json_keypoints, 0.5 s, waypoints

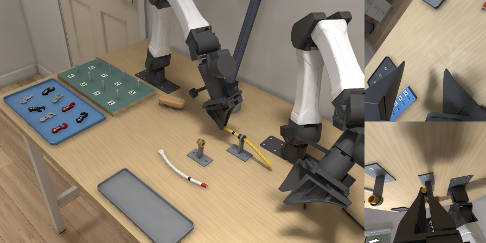R 166 105 64, 1 57 -82, -100 1 0, 8. L 307 398 116, 62 -16 -77, -72 -50 -48, 75. Camera 842 585 710, -57 -55 -61, -70 72 1
{"right": {"points": [165.2, 36.9, 162.4, 180.3, 105.1, 63.8, 151.9, 105.4, 63.8]}, "left": {"points": [232.5, 416.8, 208.7, 272.5, 373.8, 93.7, 341.1, 421.2, 139.1]}}

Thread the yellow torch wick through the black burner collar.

{"right": {"points": [166.8, 36.1, 162.3, 199.4, 104.4, 63.6, 134.1, 104.8, 63.9]}}
